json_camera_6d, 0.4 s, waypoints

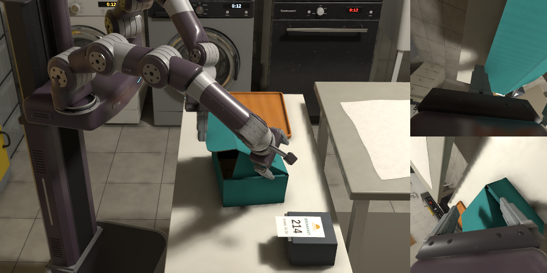R 194 60 1498, 37 34 86, -41 90 -17, 93. L -9 0 1514, -3 97 22, 99 0 13, 0. Base. Camera 986, 0 -85 -53
{"right": {"position": [0.194, 0.060, 1.498], "rotation": [0.832, 0.290, -0.473, -0.411, 0.895, -0.173], "gripper": 0.093}, "left": {"position": [-0.009, 0.000, 1.514], "rotation": [-0.130, -0.226, 0.965, 0.991, -0.004, 0.133], "gripper": 0.000}, "base": [0.000, 0.000, 0.000]}

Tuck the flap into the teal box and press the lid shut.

{"right": {"position": [0.194, 0.063, 1.501], "rotation": [0.832, 0.293, -0.471, -0.411, 0.896, -0.168], "gripper": 0.094}, "left": {"position": [0.004, 0.018, 1.527], "rotation": [-0.094, -0.227, 0.969, 0.991, -0.110, 0.070], "gripper": 0.000}, "base": [0.000, 0.000, 0.000]}
